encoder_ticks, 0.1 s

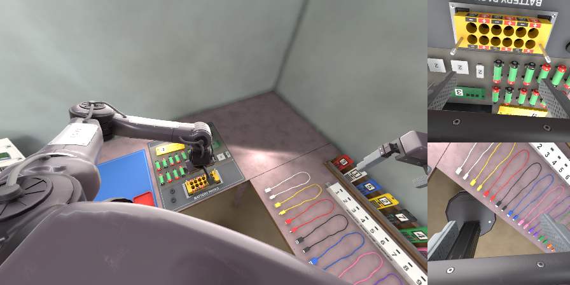R joints -19 129 25 116 -73 33 137, 418 -325 1256, 0 0 -100, 0 -100 0, 110. L joints 64 44 -95 108 -78 -40 18, 403 197 950, 19 18 -97, -69 72 0, 110. Torso joints 908. Base. Head 20 54. Camera 124 24 1609, 54 20 -81, 34 -94 0
1834,3520,2335,3371,1222,2424,3605,110,2774,2546,964,3280,1164,1595,2254,110,908,0,0,2048,2277,2667

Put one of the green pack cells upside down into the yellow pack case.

1833,3520,2335,3371,1222,2424,3605,110,2773,2550,950,3258,1200,1597,2219,103,908,0,0,2048,2277,2667
